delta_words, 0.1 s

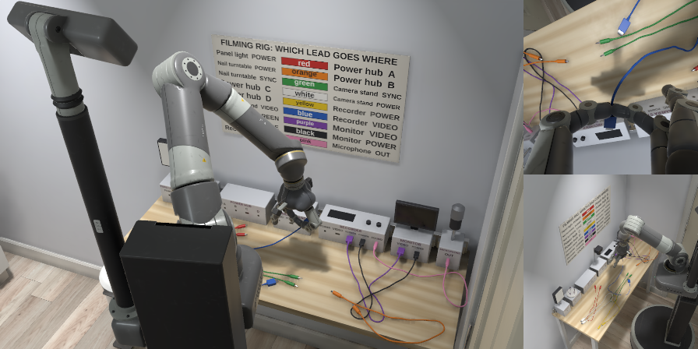R 60 1146 1291, 13 99 6, -71 5 71, 0, tips 0 -10 158, 30 94 176, 0 10 159, -30 95 176. Base. Camera 1312, -3 59 81, 100 6 0

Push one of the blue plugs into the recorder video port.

R right 41 down 40 away 5 tipaway 1 ccw 11 tipright 1 open 1t500507495i500500499m500487493r500500500 B500500500
